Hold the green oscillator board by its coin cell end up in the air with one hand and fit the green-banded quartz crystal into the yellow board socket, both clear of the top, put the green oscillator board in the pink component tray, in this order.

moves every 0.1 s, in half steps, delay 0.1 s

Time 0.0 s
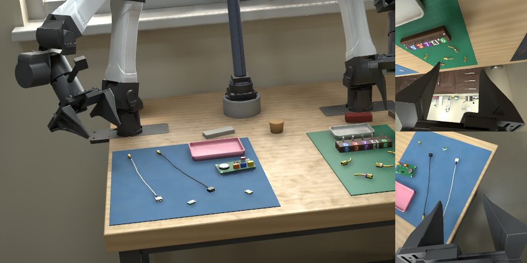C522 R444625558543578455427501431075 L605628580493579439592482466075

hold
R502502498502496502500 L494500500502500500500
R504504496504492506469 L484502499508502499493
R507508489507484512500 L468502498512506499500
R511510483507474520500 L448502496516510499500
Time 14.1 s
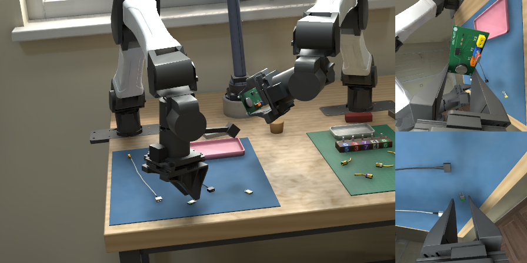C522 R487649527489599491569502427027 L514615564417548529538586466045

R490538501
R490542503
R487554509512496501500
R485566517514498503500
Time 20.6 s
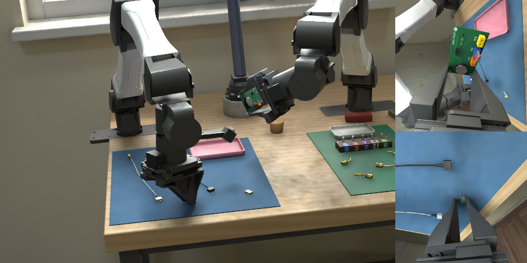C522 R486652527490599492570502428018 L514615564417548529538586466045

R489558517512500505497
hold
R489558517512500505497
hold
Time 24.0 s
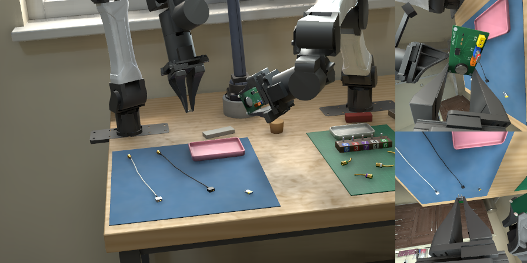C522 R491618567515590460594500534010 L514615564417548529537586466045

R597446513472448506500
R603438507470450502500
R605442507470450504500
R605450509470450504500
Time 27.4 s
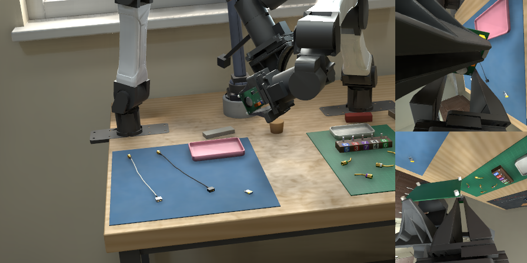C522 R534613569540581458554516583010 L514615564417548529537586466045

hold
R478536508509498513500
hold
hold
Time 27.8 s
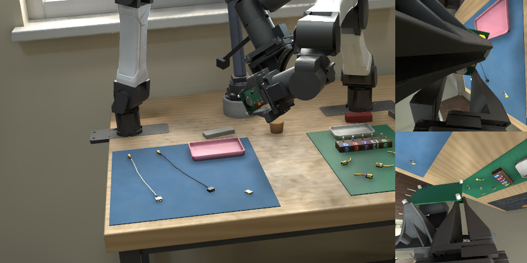C522 R533614569539582459554516583010 L514615564417548529537586466045

L500472504497500508500
R484528505507498512500
R484528505507496512500 L500474504495502508500
R482528505507496514500 L500474504493502509500
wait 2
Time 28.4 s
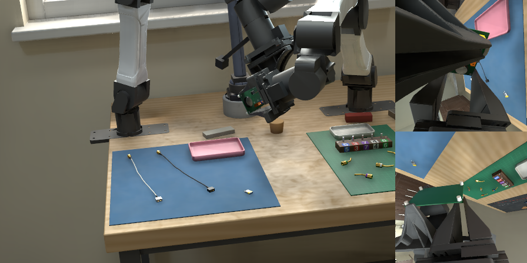C522 R533615570538583460553516583010 L514615564417548529537586465045

hold
R488526503
hold
hold
hold
L500474504
hold
L500474504495502508500
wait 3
R488526503507496510500 L500474506493502509500
hold
hold
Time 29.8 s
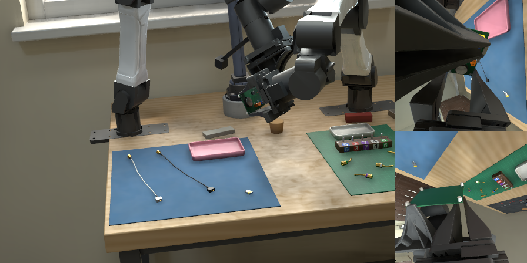C522 R532615570538583460553516583010 L514615564417548529537586465045

R482528505507498514500 L500474504
R477532510509498515500 L502472502
R471536512511498517500 L504470500
R465538517514498521500 L506470498493500509500
R461542519514498523500
R459542519 L506468498
R459542519514498523500
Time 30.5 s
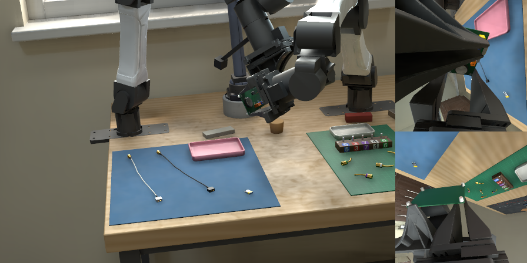C522 R532615570537584460552517584010 L514615564417547529536586465045

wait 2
R477520510507500512500 L502478500496500506500
R492500503502500502500 L498486502498500504500
R504494496498500496500 L498488502
R510490493497500492500
R512490493497504492500 L500488502496502504500
R512490493499506490500
R512492495
hold
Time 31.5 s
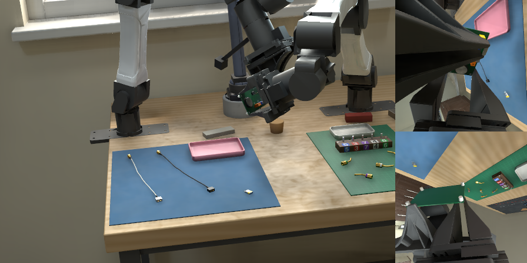C522 R533615570538583460553516583010 L514615564417547529536586464045

R510492495 L500488502496502504500
hold
R508494495
R500496500500502498500
R492498503502502502500 L498490502
R488500505502502504500
R484502507
R482504507504502506500
R481504509504502506500 L500490502498500504500
R481506509505502508500
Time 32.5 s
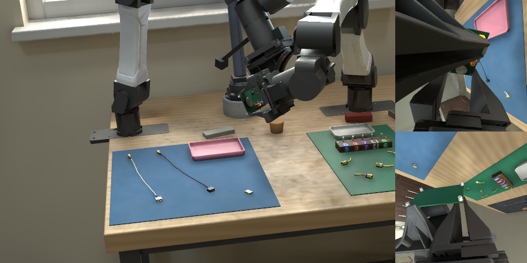C522 R532615570537584460554516583010 L514615564417547530536586464045

R479506512
hold
R479506512505502508500
hold
hold
L500492502498500502500
L500494500496500500500
hold
L502496500
L502496498496500498500
L504498498
hold
hold
L502498498494500498500
hold
hold
L502496498492502501500
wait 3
R475510512507502510500 L504492498
R471514514507502514500 L506490496492500503500
R467518516509502515500 L508488495
R461522519509502517500 L508488495
R457524521511502519500 L508488495
R454526523512502521500 L510488495
hold
hold
R475512512507502512500 L504490498496500500500
R494500502500500502500 L500492502498500500500
R504494496498500496500
R511490491495502492500
R513490491497504490500 L500492502496502502500
L502494500494502502500
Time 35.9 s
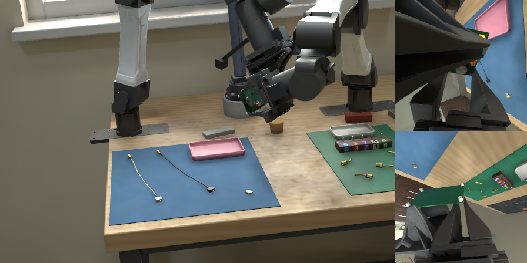C522 R532615570538583460554516583010 L514615564417547530536586464045

R512492495499506492500
R510492495
hold
hold
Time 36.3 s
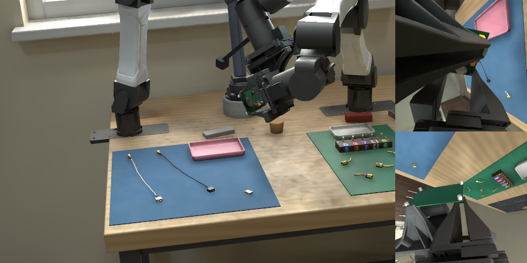C522 R533615570538583459555515582010 L514615564417547530535586463045

R500496498500502498500
R492500503500500502500 L500492502
R488502505502500504500
R486502507502500506500
R484504507
R483506509505500508500
R481506509
R481506509505500508500
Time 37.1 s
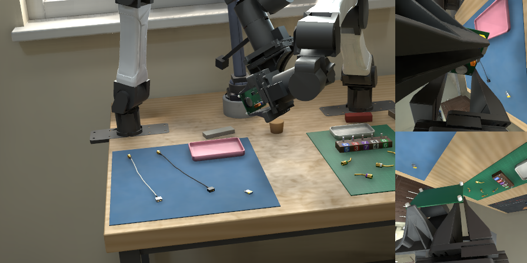C522 R532615570537584460555515582010 L514615565417547530535586463045

R481506509
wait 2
R492500505502500502500
R502494498498500498500 L500494500498500500500
R508492495498500494500
R512490493496500494500
R511490491496498494500 L502498498496500496500
R511490491494496494500 L504502498496498494500
R509490491
hold
L504500498
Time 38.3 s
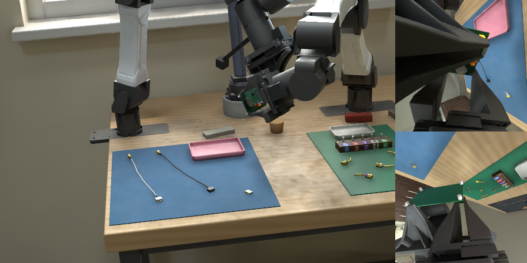C522 R533615570538583459554515583010 L514616564417548530536586463045

hold
hold
R502494498498500498500 L500494500
R500496500500502498500 L498492502500498500500
R500496502502504498500 L498490502502498500500
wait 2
R498498502502504498500 L498492502502498498500
R494498504502506500500
R492500507
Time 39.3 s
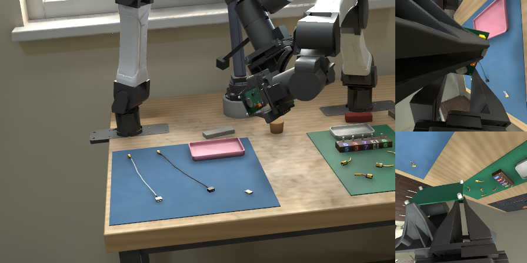C522 R533615570539583459555515582010 L514616565417548530537586464045

R490500507504504502500 L500492500502496498500
hold
hold
R488500507502502504500 L500492502500498500500
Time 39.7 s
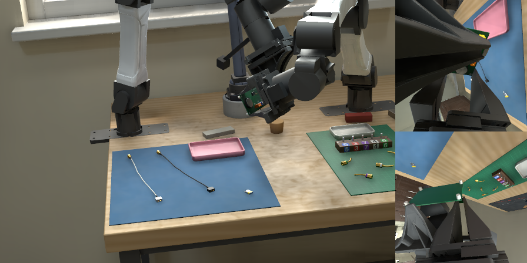C522 R533615570538583459555514582010 L514616565417548530537586465045

R488500507502500504500 L500494502498500500500
R488502507502500506500
R486502507
R486502507502500506500
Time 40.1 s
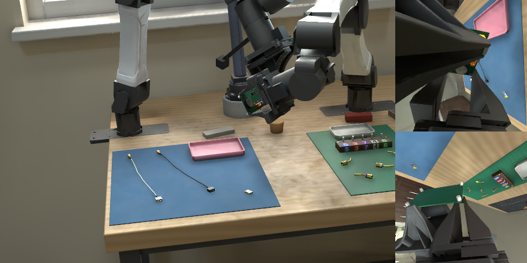C522 R533615570538584460555515582010 L514616565417548530537586465045

R486502507502500506500
R484502507
R482504507503500508500
R481504509505500508500
R479506510
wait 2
R471514514507500514500 L504490498
R463520519509502517500 L508488495496498500500
R454528523512502521500 L512486493496496498500
R446532528514502527500 L511484491
R438536533516502529500 L511484491
R434538535518502531500 L513484491
R430540535518502533500 L513484489494496498500
R428540537519502535500
L513484489
hold
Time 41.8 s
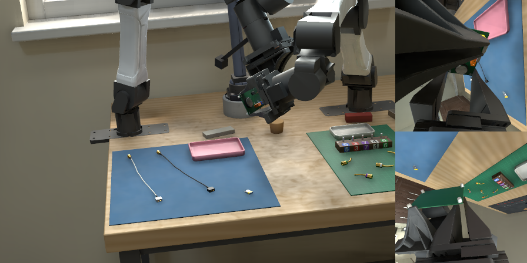C522 R531616571536585461555515582010 L515616564417548529538586466045

R432540535518502533500
hold
R430540535
R427542539521498535500 L517482489
R421544544521496539500 L519482487496494498500
R415546546523496540500 L521482486
R411546548523496542500 L521480486
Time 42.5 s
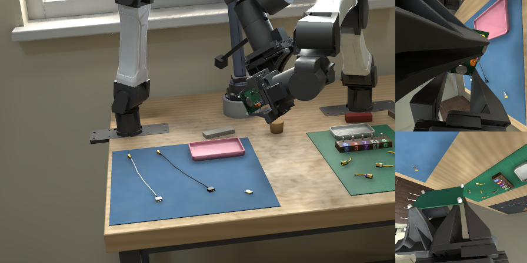C522 R531616571535585461555515583010 L515615564417548529538586466045

R409548549523496544500 L523480484
R409548547523496544500 L523480484494494498500
hold
hold
